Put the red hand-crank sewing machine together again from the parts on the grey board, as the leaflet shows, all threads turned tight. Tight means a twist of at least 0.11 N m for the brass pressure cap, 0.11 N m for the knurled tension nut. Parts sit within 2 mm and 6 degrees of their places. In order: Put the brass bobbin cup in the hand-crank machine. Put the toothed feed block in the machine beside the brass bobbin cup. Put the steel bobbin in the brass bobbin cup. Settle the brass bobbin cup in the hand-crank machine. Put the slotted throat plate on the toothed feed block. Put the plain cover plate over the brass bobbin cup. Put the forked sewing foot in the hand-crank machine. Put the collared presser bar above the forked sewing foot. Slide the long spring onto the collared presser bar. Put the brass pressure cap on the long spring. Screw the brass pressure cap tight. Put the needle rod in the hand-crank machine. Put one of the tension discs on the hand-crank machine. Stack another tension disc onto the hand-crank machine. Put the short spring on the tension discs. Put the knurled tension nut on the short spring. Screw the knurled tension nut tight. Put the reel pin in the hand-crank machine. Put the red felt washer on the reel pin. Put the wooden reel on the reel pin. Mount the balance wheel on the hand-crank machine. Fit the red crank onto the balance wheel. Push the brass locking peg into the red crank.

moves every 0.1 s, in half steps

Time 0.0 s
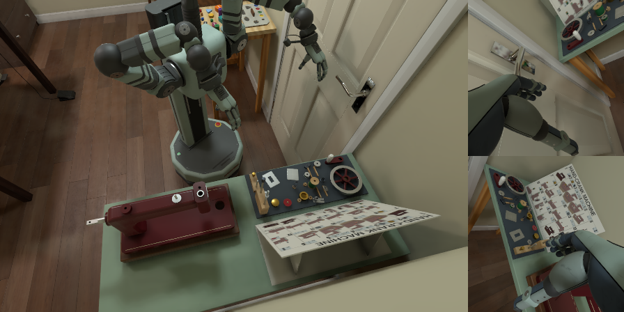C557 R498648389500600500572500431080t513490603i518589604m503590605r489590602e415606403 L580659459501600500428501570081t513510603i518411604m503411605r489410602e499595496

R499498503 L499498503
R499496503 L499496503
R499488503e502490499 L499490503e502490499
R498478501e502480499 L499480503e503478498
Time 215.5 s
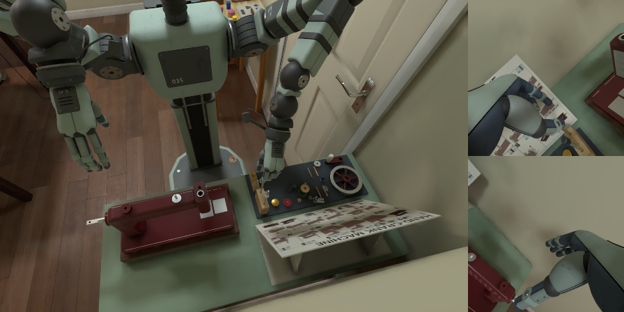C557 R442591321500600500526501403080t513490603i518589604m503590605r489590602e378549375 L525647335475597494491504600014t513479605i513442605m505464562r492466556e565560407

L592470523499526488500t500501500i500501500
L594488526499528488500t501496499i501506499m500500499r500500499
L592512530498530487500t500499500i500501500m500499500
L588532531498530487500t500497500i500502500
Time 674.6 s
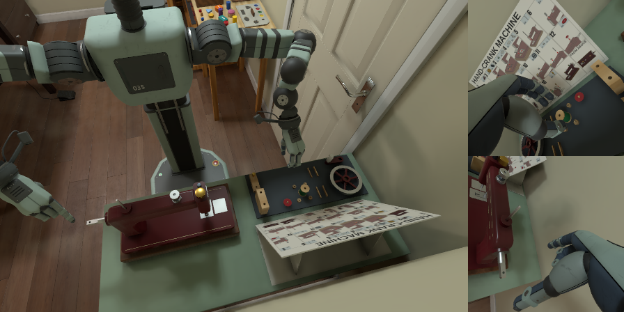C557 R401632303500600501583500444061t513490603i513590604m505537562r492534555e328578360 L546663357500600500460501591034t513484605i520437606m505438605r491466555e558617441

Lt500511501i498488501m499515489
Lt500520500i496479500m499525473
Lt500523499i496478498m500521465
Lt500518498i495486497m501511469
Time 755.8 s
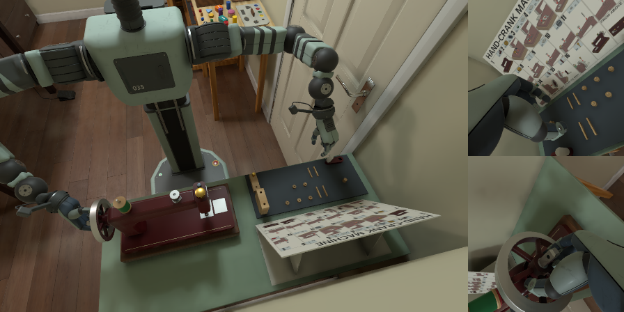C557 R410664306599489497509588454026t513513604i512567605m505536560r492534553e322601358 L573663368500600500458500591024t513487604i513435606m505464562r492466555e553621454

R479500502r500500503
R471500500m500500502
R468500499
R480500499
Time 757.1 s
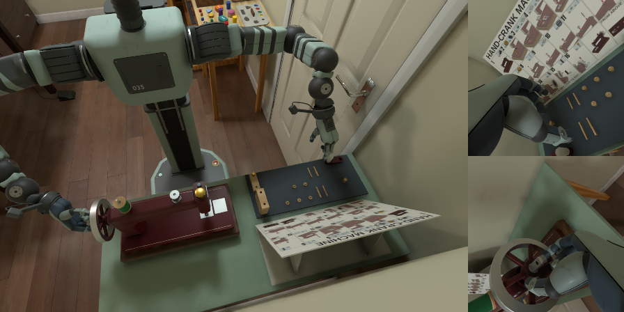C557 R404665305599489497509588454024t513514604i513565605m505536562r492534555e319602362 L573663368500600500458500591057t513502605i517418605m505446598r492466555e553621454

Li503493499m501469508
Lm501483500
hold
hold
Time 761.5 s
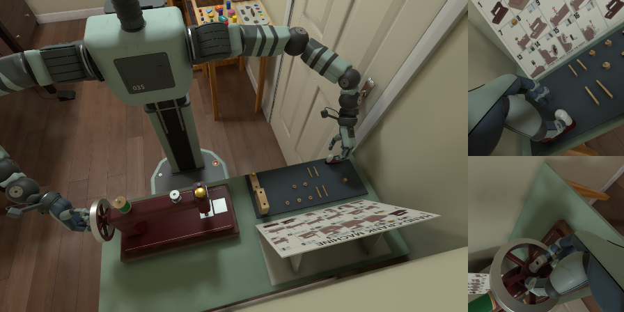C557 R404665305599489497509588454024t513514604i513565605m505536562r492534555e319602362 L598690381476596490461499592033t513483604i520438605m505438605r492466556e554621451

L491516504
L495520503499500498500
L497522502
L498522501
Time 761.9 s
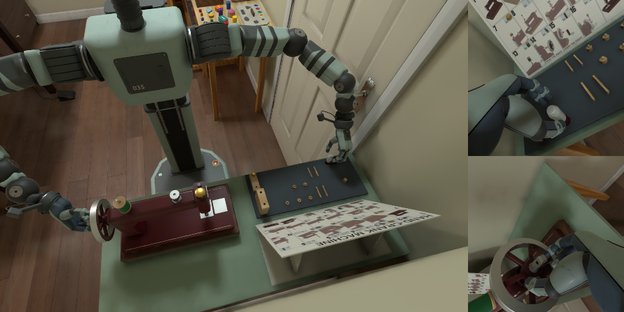C557 R404665306599489497509588454024t513514604i513565605m505536562r492534555e319602362 L597695381477597490461500592033t513483604i520438605m505438605r492466556e554622452

L498518501
L498514501
hold
hold
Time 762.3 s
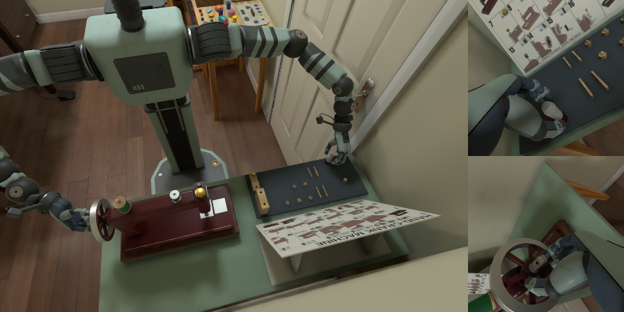C557 R404665305599489497509588454024t513514604i513565605m505536562r492534555e319602362 L597697381477597490461500592033t513483604i520438605m505438605r492466556e554623451

hold
Lt500497500i500503500m500503500
Lt500495500i500505500m500504500
Li500505500m500504500
Lt500496500i500505500m500504500
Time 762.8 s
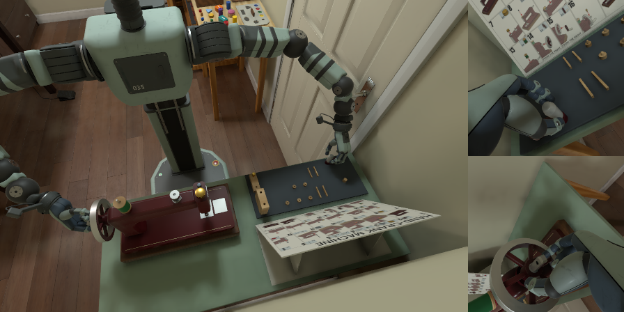C557 R404665305599489497509588454024t513514604i513565605m505536562r492534555e319602362 L597697381477597490461500592024t513479604i520443605m505441605r492466556e554623451

Lt500496500i500505500m500504500
Li500505500m500504500
Lt500496500i500505500m500504500
Lt500496500i500505500m500504500
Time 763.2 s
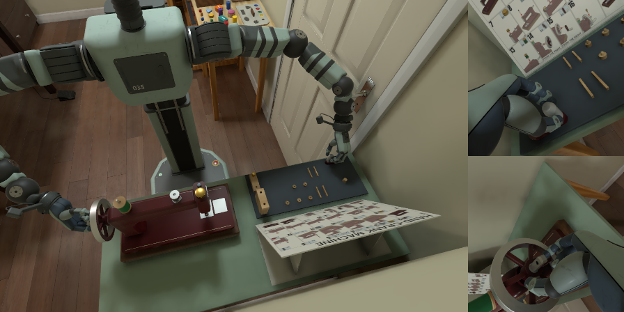C557 R404665305599489497509588454024t513514604i513565605m505536562r492534555e319602362 L597697381477597490461500592016t513475604i520448606m505446605r492466556e554623451

Lt500496500i500506500m500504500
Lt500499500i500501500m499500500
Lt501492498i499504499m500503499r500500499
Lt501484495i498507497m500506497r500500497
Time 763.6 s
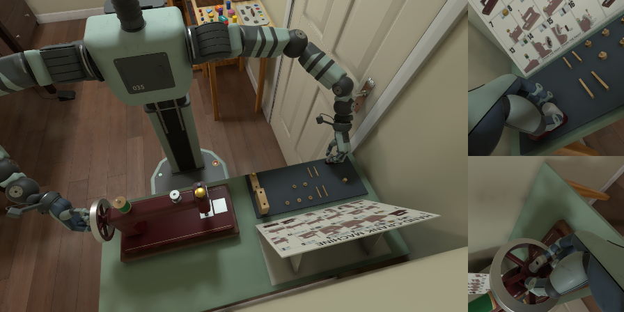C557 R404665305599489497509588454024t513514604i513565605m505536562r492534555e319602362 L597697381477597490461500592013t513474605i520450606m505447605r492466555e554623451

Lt502481493i498510496m500509496
hold
Lt502481493i498511496m499510496r500500498
Lt501485495i498509497m499509497r500500498
Lt501488496i498507498m500507498r500500498
Lt501487496r500500498
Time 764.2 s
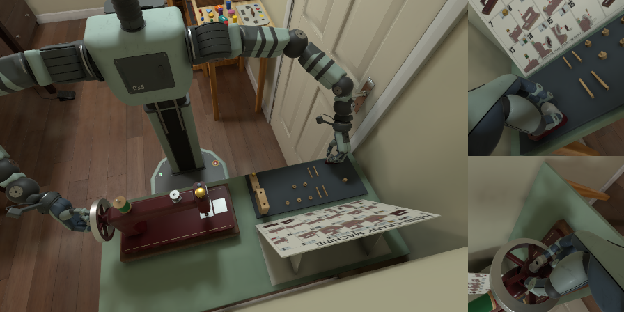C557 R404665305599489497509588454024t513514604i513565605m505536562r492534555e319602362 L597697381477597490461500592011t513473604i520451606m505447605r492466551e554623451

Lr500500498
L498494501r500500498
L496484501
L485478496r500499498
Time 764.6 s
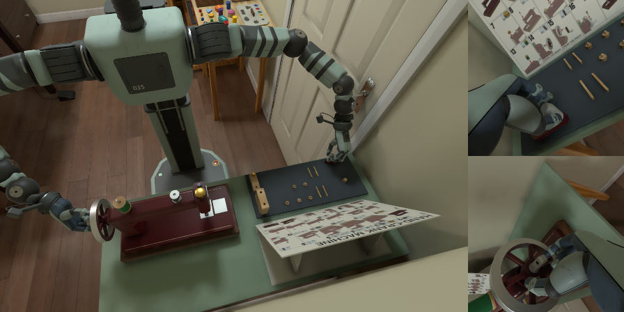C557 R404665305599489497509588454024t513514604i513565605m505536562r492534555e319602362 L597695381477597490461500592011t512473604i520451606m506447605r492466549e554623451

L471478488e493512514
L456476481500502500500t502486495i499507497m499509496e489518517
L445474474500504500500t502484495i499508497r500499499
L435474471500504500500t502482493i498509496m499510495
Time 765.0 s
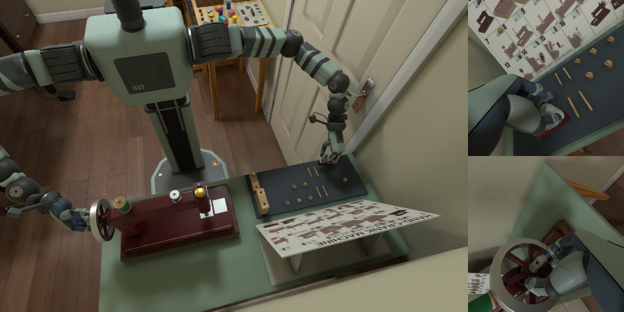C557 R404665306599489497509588454024t513514604i513565605m505536562r492534555e319602362 L587691376476597491462500593010t513472604i520452605m505447605r492465547e552625455

L431478472500504500500t502481493m500511495r500499499
L430480470500504500500t502482493
L431480472498504501500
L428482471498504501500
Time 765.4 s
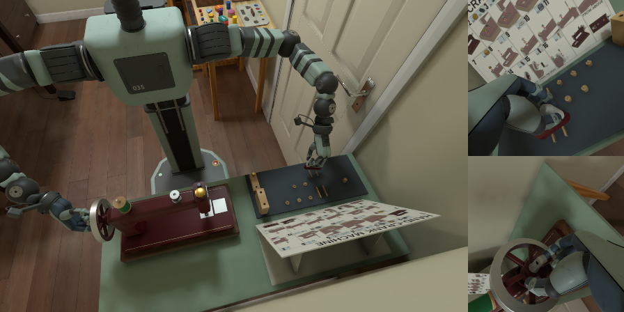C557 R404665305599489497509588454024t513514604i513565605m505536562r492534555e319602362 L571687369476597491465500594010t513472604i520452605m505448605r492464547e550627458

L429484473500506500500
L427482474500506500500e501506494
L427482474498506501500
L427486474498506501500
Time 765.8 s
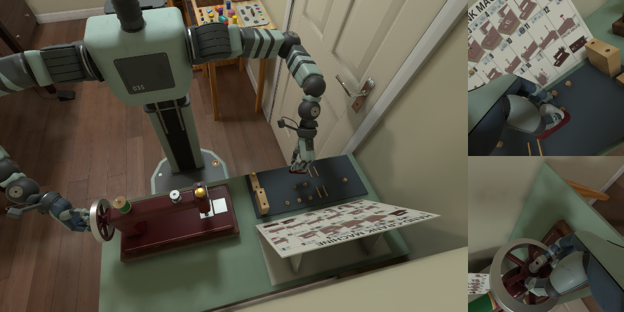C557 R404665305599489497509588454024t513514604i513565605m505536562r492534555e319602362 L555683362475597492469500595010t513472604i520452605m505448605r492464547e550628457

L428486476500506500500
L427486477500506500500
L425486478499506498500
L426486479498506501500
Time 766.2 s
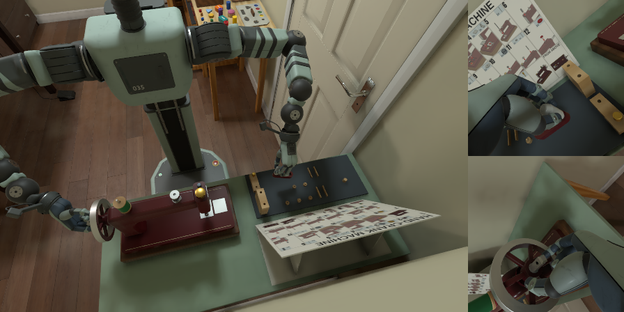C557 R404665305599489497509588454024t513514604i513565605m505536562r492534555e319602362 L539681357476597493474500596010t513472604i520452605m505448605r492464547e553624452

L423486479498506501500
L425488481500506500500
L426490482500506500500
L425490485498506501500
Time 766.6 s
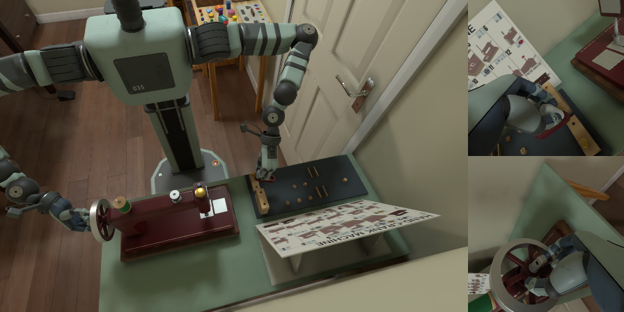C557 R404665305599489497509588454024t513514604i513565605m505536562r492534555e319602362 L523679352475597494478500598010t513472604i520452605m505448605r492464547e558612441

L423490489498506501500e509404410
L423490489500506500500e500412395
L424492491500506500500e488432395
L422496492498506501500e479450396
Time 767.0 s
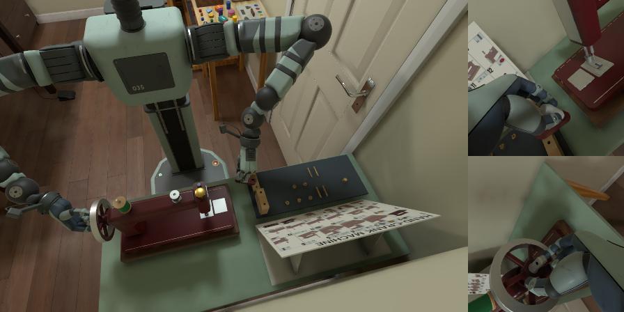C557 R404665305599489497509588454024t513514604i513565605m505536562r492534555e319602362 L506677349475597495482500598010t513472604i520452605m505448605r492464547e558594420

L424494491498506501500e470460397
L422494492500506500500i499507497e460466392
L423496493500506500500
L423498493500506500500
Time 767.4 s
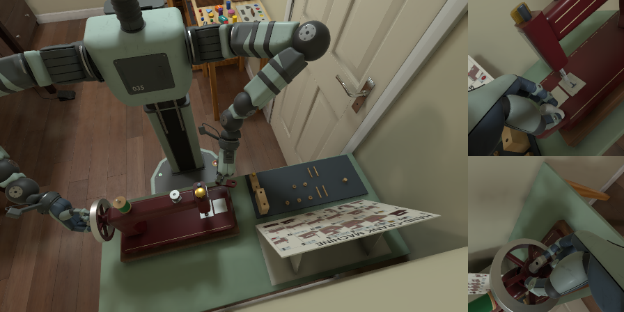C557 R404665305599489497509588454024t513514604i513565605m505536562r492534555e319602362 L489677347475597496487500599010t513472604i520452605m505447605r492464547e550586396

L422498492
L424498491500504500500
L426500489500506500500i498507498m499512494
L426502489e405488426
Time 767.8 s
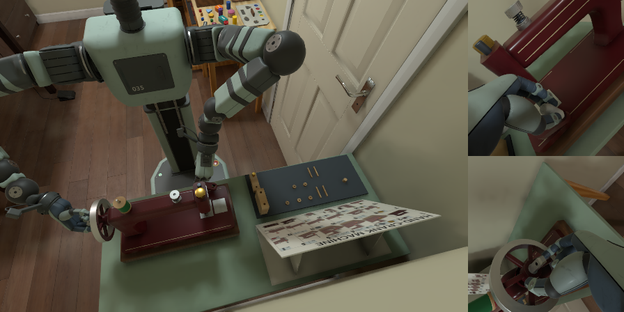C557 R403665305599489497509588454024t513514604i513565605m505536562r492534555e319602362 L471677344475597497490500600010t513472604i520452605m505447605r492464547e530579375

L425504488498504501500e399494435
L428506486e401494448
L428506483500502500500e405500458
L428508478
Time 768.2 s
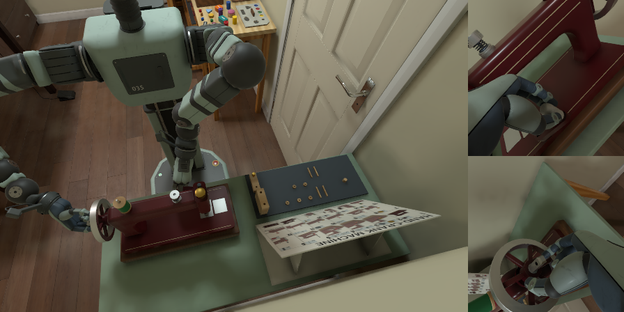C557 R403665305599489497509588454024t513514604i513565605m505536562r492534555e319602362 L454679340475597498492501600010t513472604i520452605m504448605r492464547e508578362

L430510474
L435512474
L440512471
L451510473
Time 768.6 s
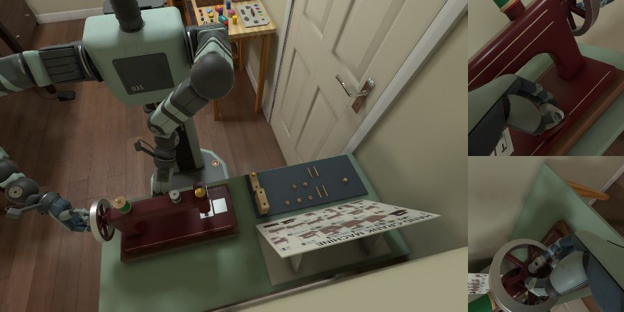C557 R403665305599489497509588454024t513514604i513565605m505536562r492534555e319602362 L440682333475597498492501600010t513472604i520452605m504448605r492464547e492582357

L464508478
L477504487
L491500494t500483494i498508497
hold
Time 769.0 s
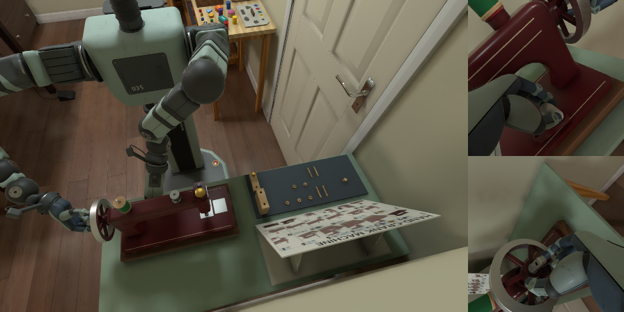C557 R403665305599489497509588454024t513514604i513565605m505536562r492534555e319602362 L435683330475597497492501600010t513472604i520452605m504448605r492464547e487584356

hold
hold
hold
L502500503
